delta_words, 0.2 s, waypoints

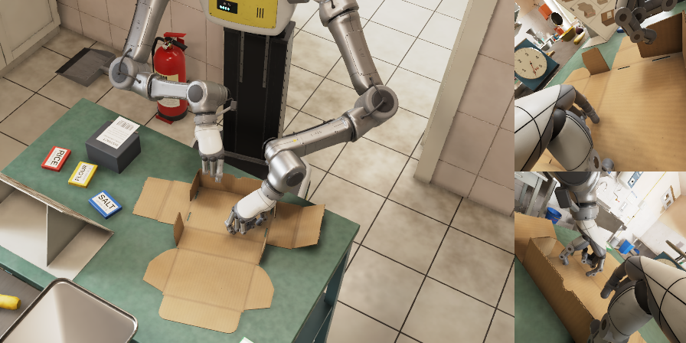R -48 1463 1255, 4 98 -21, 18 -21 -96, 22, tips 15 24 122, 17 77 123, 6 47 80, -11 43 72. L 41 1529 1124, 0 100 -1, 89 0 46, 38, tips 13 -13 127, 16 -88 129, 6 -47 80, -11 -43 71. Base. Camera 2362, 4 75 66, 100 -5 0

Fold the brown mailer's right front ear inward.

R left 31 up 23 away 6 tipaway 0 open 1t500500500i500500500m500500499r500500500 L down 19 tipaway 0 close 15t502489500i500498501m500500500r500500500 B500500500
